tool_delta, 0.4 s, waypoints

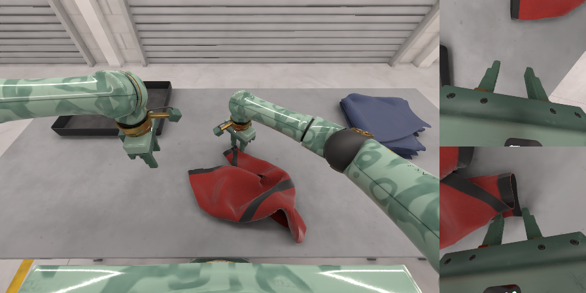R 71 549 396, 2 100 -2, -66 3 75, 34. L -183 406 259, -1 100 0, 9 0 -100, 45. Base. Head 0 54. Camera 1362, 0 81 58, 100 0 0

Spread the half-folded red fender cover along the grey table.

R499496504501500500494 L500500500 B500500500 E501500
